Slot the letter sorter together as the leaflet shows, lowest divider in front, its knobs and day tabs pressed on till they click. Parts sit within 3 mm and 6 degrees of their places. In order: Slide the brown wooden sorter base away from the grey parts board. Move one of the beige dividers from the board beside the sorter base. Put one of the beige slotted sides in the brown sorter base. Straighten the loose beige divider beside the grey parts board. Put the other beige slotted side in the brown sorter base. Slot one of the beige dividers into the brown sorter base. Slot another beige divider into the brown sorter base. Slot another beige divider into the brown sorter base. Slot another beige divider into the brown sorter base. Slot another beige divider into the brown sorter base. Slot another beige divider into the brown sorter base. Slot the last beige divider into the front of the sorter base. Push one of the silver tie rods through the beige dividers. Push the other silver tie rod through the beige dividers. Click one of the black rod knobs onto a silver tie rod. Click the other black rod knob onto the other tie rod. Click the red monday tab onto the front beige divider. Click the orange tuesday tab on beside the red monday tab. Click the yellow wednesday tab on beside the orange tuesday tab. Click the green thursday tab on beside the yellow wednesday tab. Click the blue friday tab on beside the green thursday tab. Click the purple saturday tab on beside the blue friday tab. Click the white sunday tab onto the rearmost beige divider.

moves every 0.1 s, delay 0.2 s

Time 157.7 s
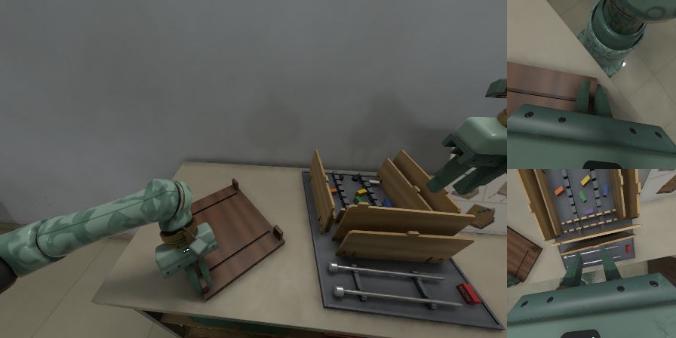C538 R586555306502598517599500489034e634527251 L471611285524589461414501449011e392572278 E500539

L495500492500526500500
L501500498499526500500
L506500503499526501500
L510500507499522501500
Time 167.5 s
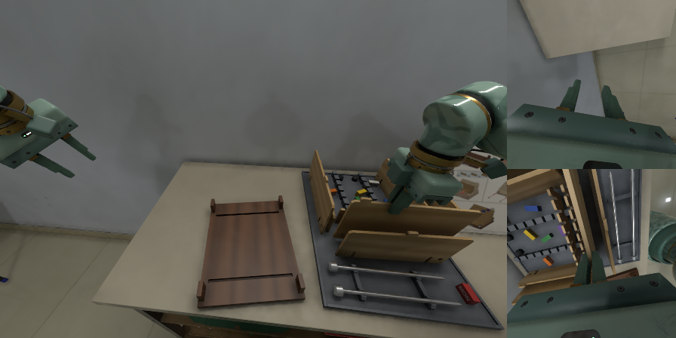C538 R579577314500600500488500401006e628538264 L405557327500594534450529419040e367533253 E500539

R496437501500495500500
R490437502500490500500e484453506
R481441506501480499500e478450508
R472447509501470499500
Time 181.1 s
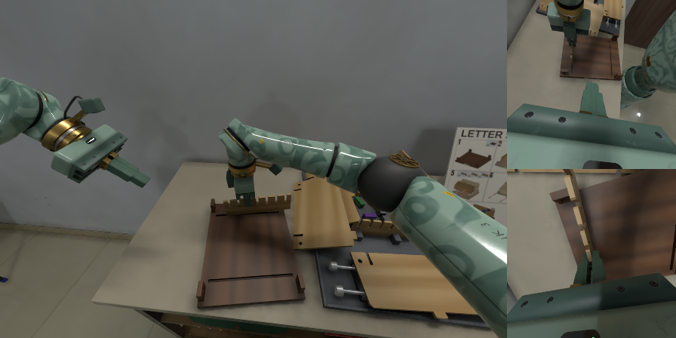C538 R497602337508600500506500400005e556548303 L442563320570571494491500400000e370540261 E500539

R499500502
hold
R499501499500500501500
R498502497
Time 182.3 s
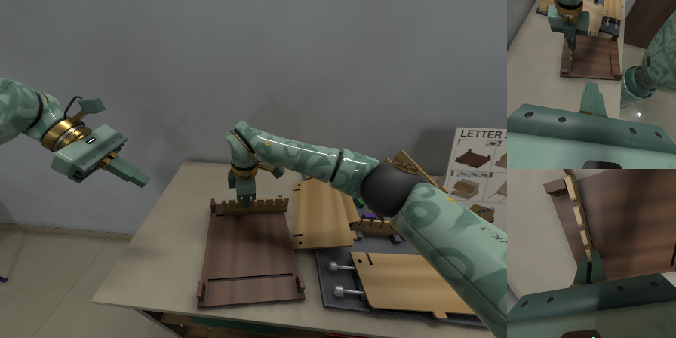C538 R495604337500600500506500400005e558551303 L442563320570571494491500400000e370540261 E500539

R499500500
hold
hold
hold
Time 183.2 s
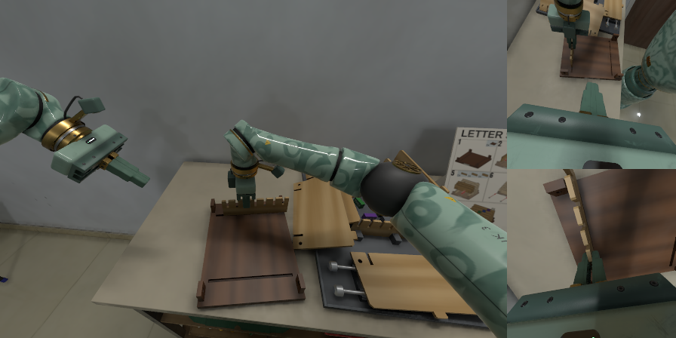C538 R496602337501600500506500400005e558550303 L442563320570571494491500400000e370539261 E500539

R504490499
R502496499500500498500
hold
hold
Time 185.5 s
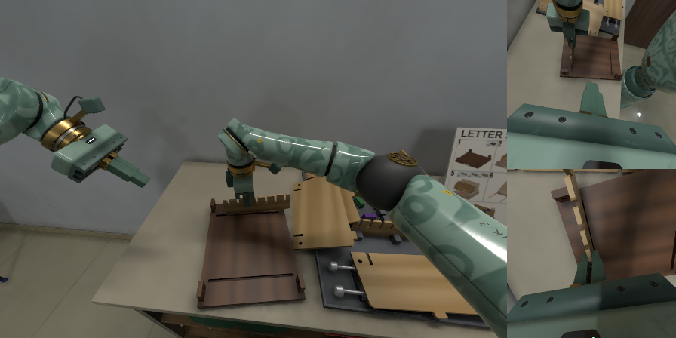C538 R496602338508600500507500400005e555547303 L442563320570571494491500400000e370540261 E500539

R498503497500500501500
R497504497500500502500
R498504498500500502500
R500505499500500502500
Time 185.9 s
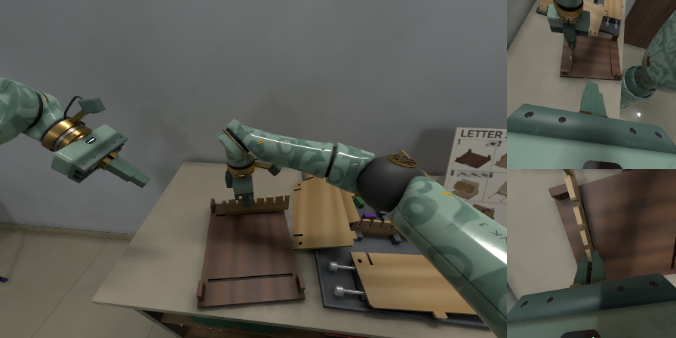C538 R496603337506600501506500400005e555548303 L442563320570571494491500400000e370540261 E500539

R501503500500500503500
R502503499499500504500
R503503499499500503500
R502503500500500502500
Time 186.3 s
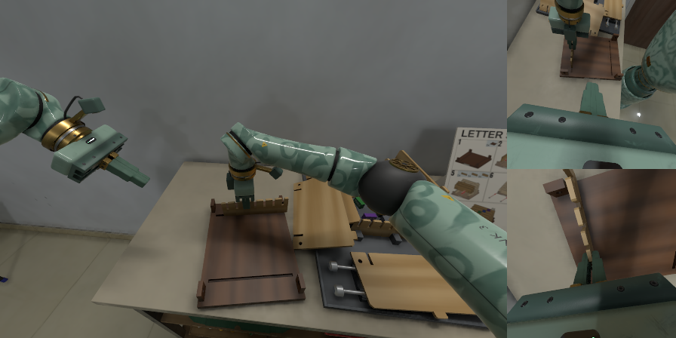C538 R495605337503600501506500400005e557550303 L442563320570571494491500400000e370540261 E500539

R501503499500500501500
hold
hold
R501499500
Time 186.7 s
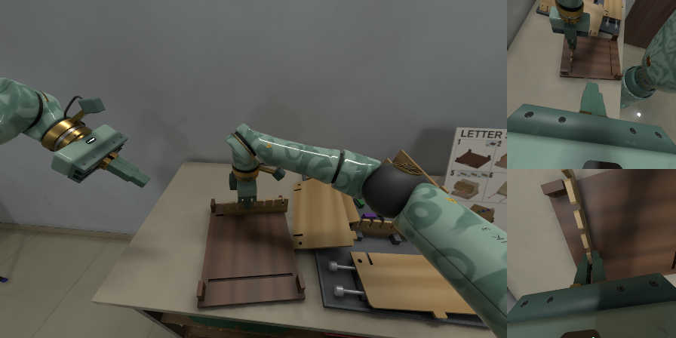C538 R496605337500600500506500400005e559551303 L442563320570571494491500400000e370540261 E500539

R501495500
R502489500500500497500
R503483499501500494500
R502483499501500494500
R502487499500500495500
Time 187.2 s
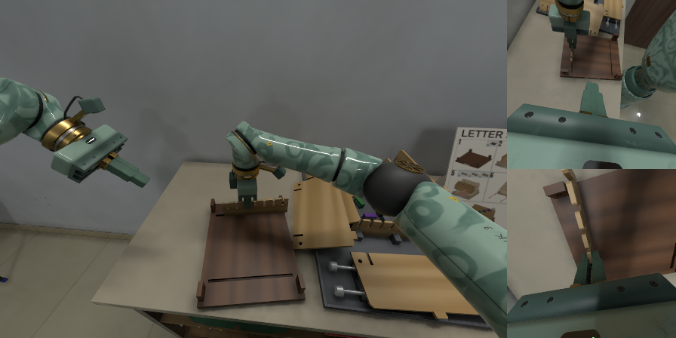C538 R496603337501600500506500400005e559550303 L442563320570571494491500400000e370539261 E500539

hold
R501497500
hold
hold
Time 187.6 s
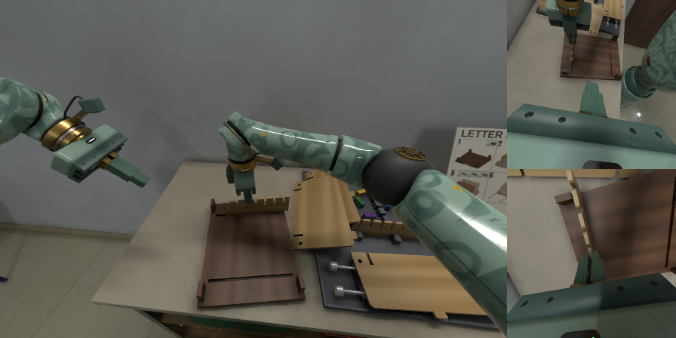C538 R497598337508600500506500400005e557544303 L442563320570571494491500400000e370540261 E500539

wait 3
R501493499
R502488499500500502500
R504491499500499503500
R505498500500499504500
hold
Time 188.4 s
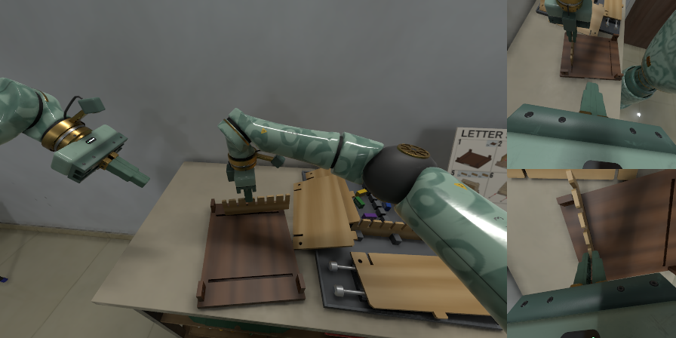C538 R498596337507600500506500400005e558543303 L442563320571571494491500400000e370540261 E500539

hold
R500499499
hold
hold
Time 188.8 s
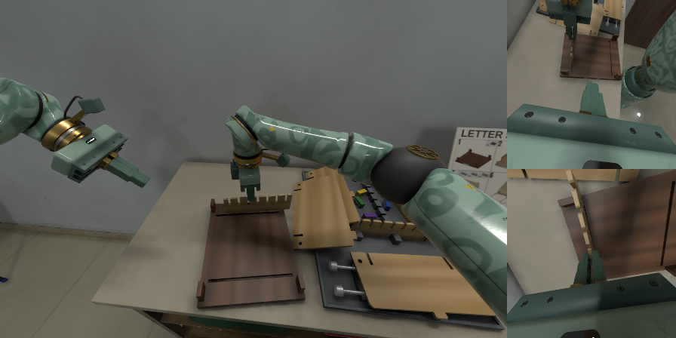C538 R499596337504600500507500400005e560544303 L442563320570571494491500400000e370539261 E500539

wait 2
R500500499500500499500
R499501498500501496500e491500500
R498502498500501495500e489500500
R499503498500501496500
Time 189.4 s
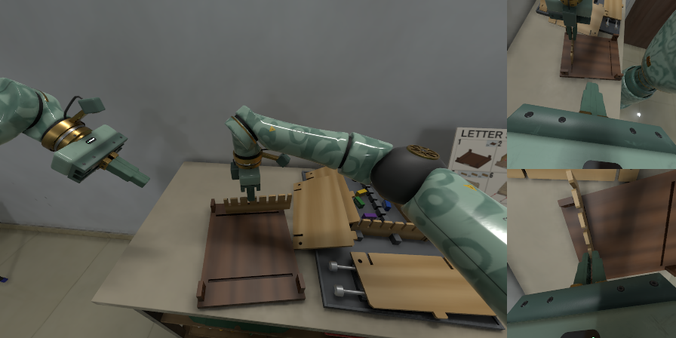C538 R499596337504600500507500400005e560544303 L442563320570571494491500400000e370540261 E500539

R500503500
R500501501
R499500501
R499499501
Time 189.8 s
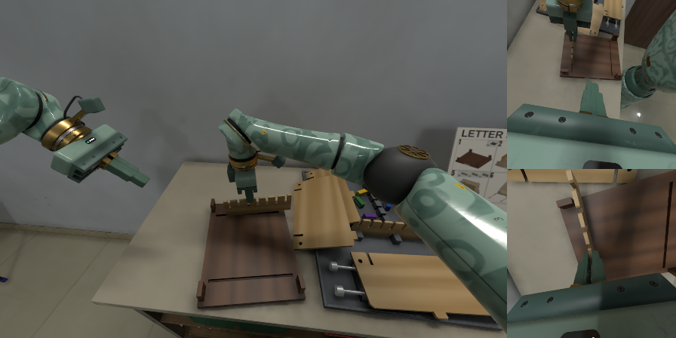C538 R498597337510600500506500400005e557544303 L442563320570571494491500400000e370539261 E500539

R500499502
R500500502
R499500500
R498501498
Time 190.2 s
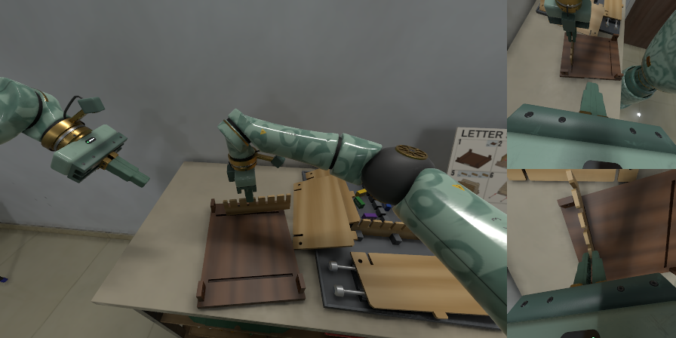C538 R498597338509600500506500400005e556544303 L442563320570571494491500400000e370539261 E500539

R497502497500500501500
R497503497500500502500
R498503498500500502500
R500503499500500503500
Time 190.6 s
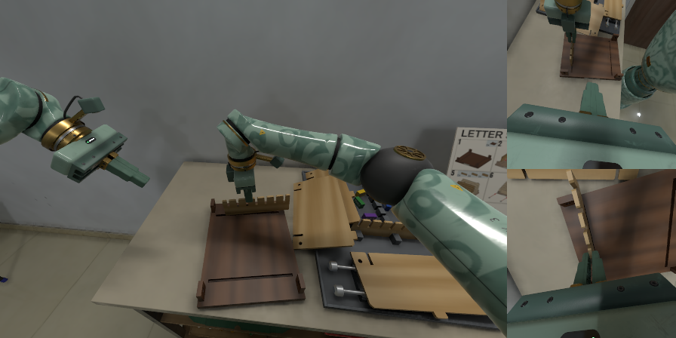C538 R497598337509600500506500400005e556544303 L442563320570571494491500400000e370539261 E500539

R502503499500500504500
R503504500499500504500
R503503500499500503500
R502504499500500502500
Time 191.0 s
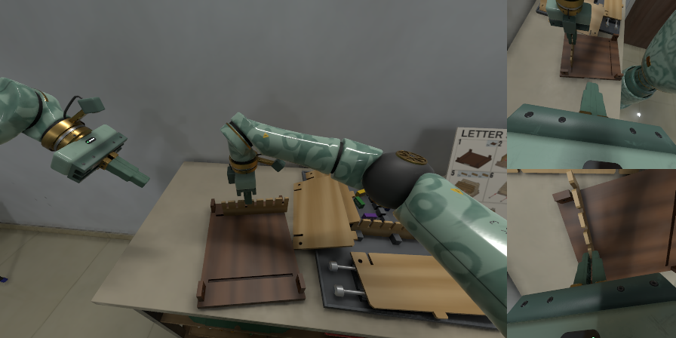C538 R497599337505600501506500400005e558547303 L442563320571571494491500400000e370539261 E500539

R502504499500500502500
hold
R500500500500500500500
R500500500500500499500
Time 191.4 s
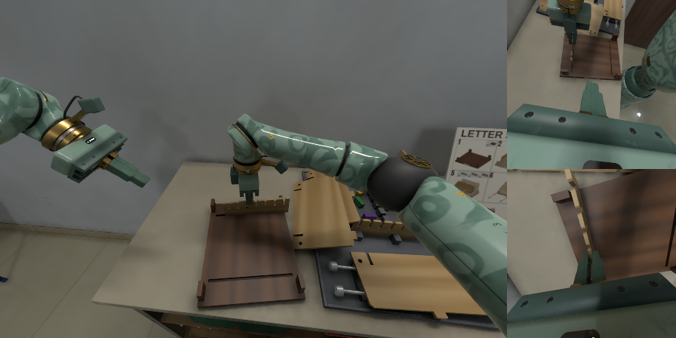C538 R498600337501600500506500400005e561548303 L442563320571571494491500400000e370540261 E500539

hold
hold
hold
hold
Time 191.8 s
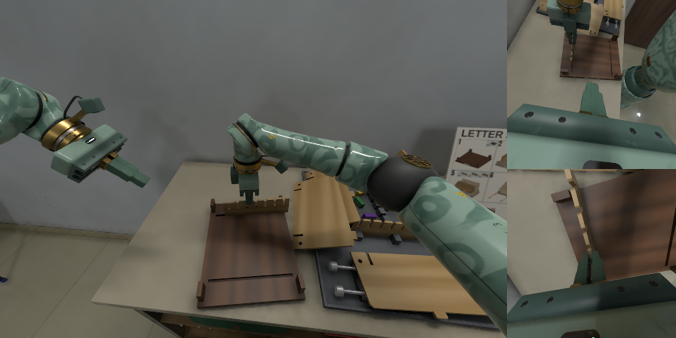C538 R498600337501600500506500400005e561548303 L442563320570571494491500400000e370539261 E500539

R501499499500500499500
R501497499
R500493499500500499500
R501488499500500497500
R502485499500500495500
R502486500500500494500
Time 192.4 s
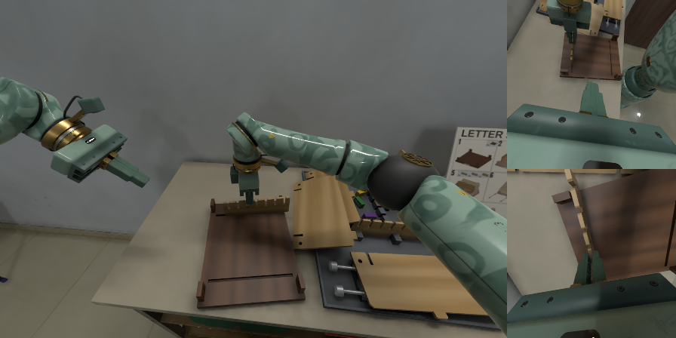C538 R498599337502600500506500400005e560547303 L442563320570571494491500400000e370539261 E500539

R502489500500500494500
R502493500
hold
R501499499
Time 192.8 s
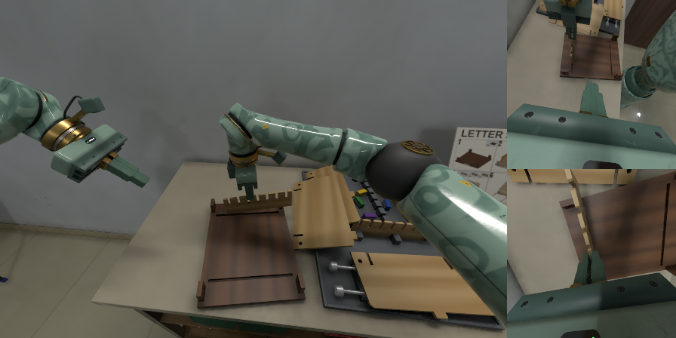C538 R498594337510600500506499400005e557541303 L442563320570571494491500400000e370539261 E500539

hold
hold
hold
hold
R500501499
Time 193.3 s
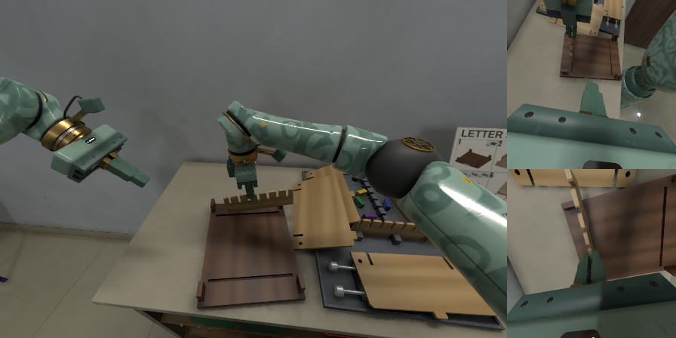C538 R499593337510599500506499400005e557540303 L442563320570571494491500400000e370539261 E500539

R499503499500500502500
R499505498500500503500
R500505498500500503500
R500505498500500502500
R499505499
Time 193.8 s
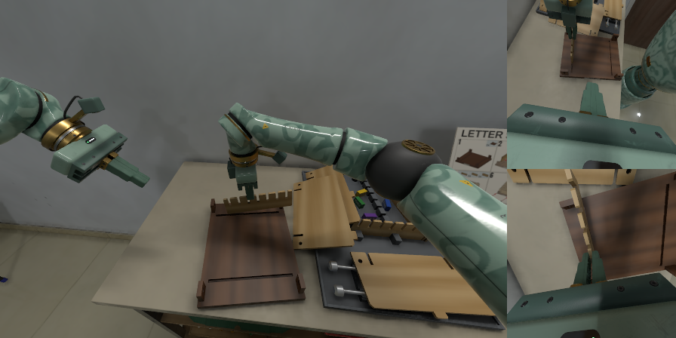C538 R498594337508600500506500400005e558542303 L442563320570571494491500400000e370539261 E500539

R499504500
R500502500
R500501500
R500500501
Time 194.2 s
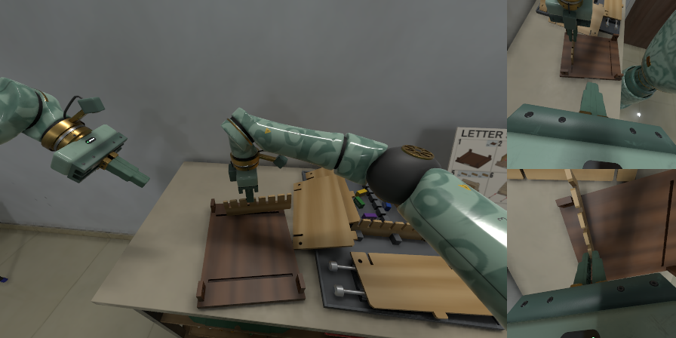C538 R498597337507600500506500400005e559544303 L442563320570571494491500400000e370539261 E500539

R499500502
hold
R499500501
hold
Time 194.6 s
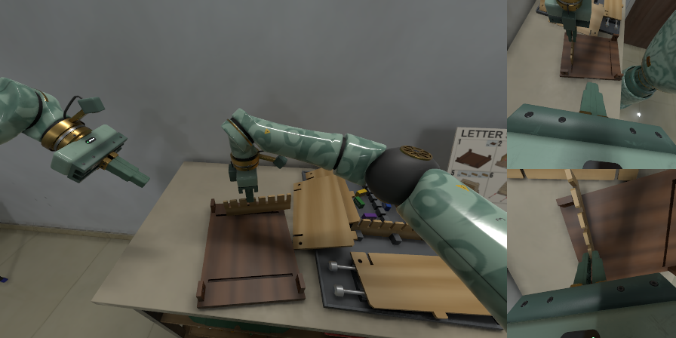C538 R498597337506600500506499400005e558544303 L442563320570571494491500400000e370539261 E500539

R499501499500500501500
R498501498
R498502498500500502500
R497502498500500502500
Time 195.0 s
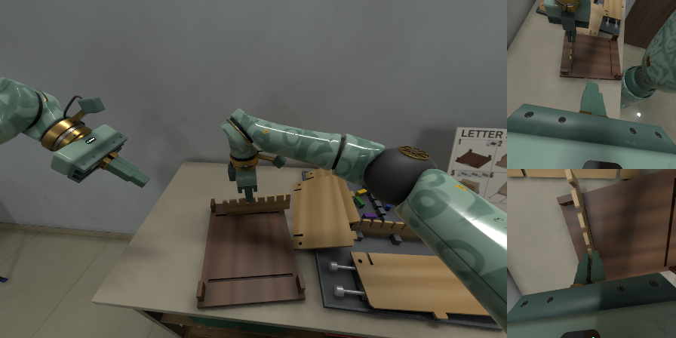C538 R498597338506600500506500400005e558544303 L442563320570571494491500400000e370539261 E500539

R499503498500500503500
R501503498499500503500
R502503499499500504500
R502503500499500504500
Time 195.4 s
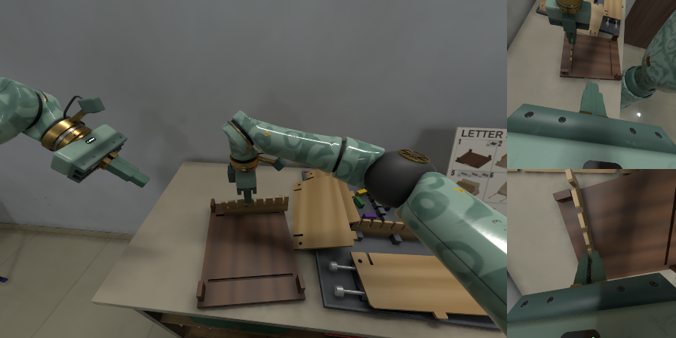C538 R497599337503600500506500400005e559546303 L442563320570571494491500400000e370539261 E500539

R502503499
R502504499500500502500
hold
hold
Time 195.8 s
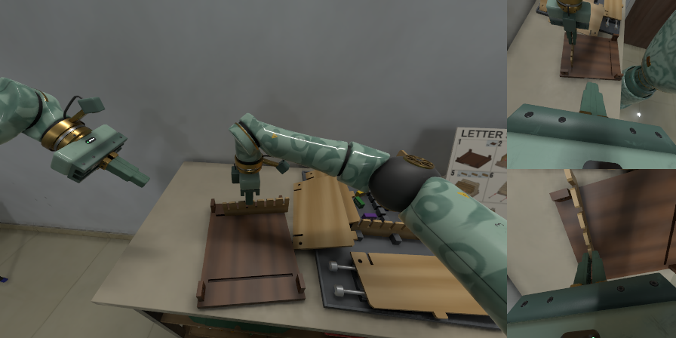C538 R497600337498600499506500400005e562548303 L442563320570571494491500400000e370539261 E500539

hold
R502500500
R502496500500500499500
R502489500500500497500
R502483499500500494500
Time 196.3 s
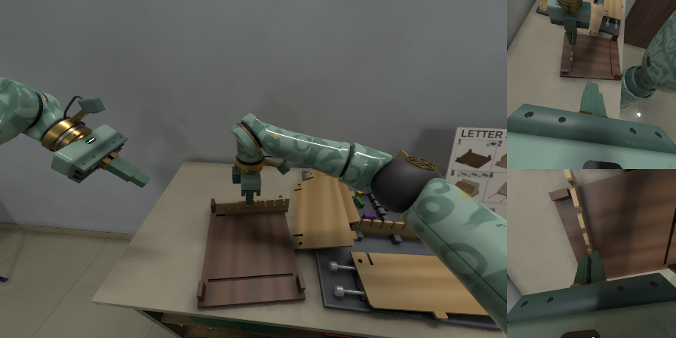C538 R498600337497600499506500400005e563549303 L442563320571571494491500400000e370540261 E500539

R502483499500500494500
R501487499501500495500
R501492500
hold
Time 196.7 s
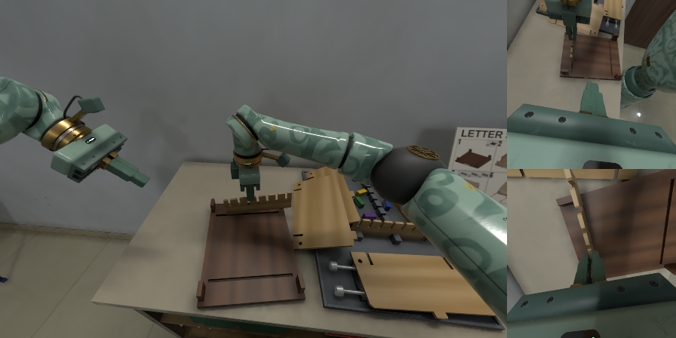C538 R499595337503600499506499400005e560543303 L442563320570571494491500400000e370539261 E500539

hold
hold
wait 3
R495502499500500502500
R491504499499500504500
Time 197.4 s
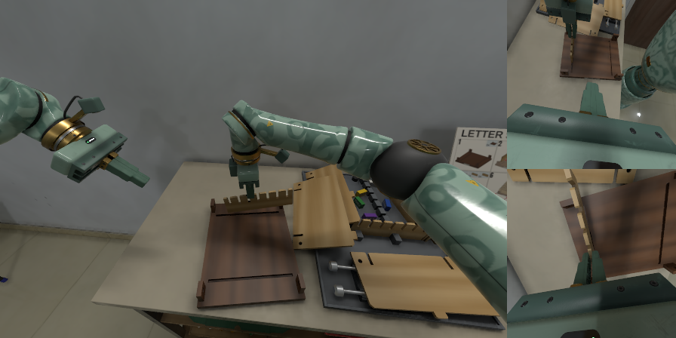C538 R499593337506600500506500400005e559541303 L442563320570571494491500400000e370539261 E500539

R488506498499500505500
R486507498500500506500
R486507498500500507500e498516499
R489505499500500506500
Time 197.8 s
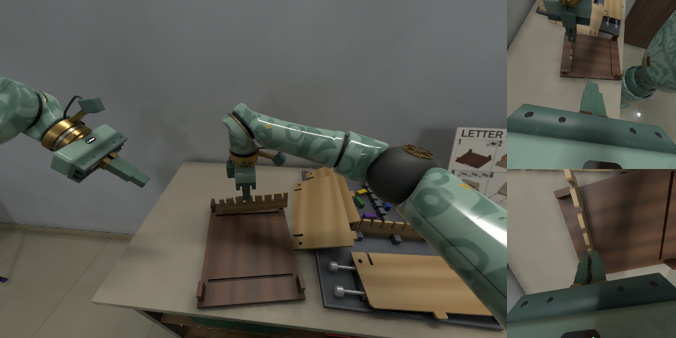C538 R494595337499600499506499400005e558545303 L442563320570571494491500400000e370539261 E500539

R494503499
R497500499500500501500
hold
R501499500
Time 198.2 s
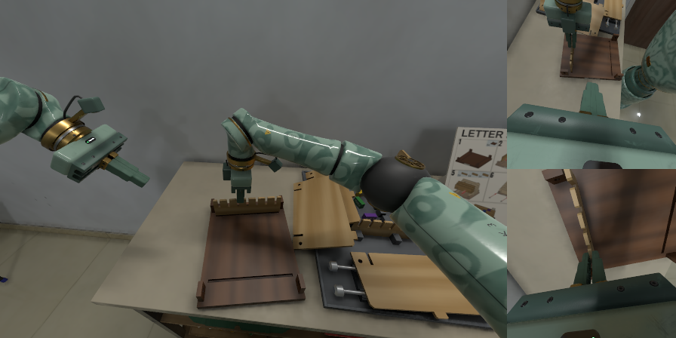C538 R491597336494600499506499400005e558548303 L442563320570571494491500400000e370539261 E500539

hold
hold
hold
hold
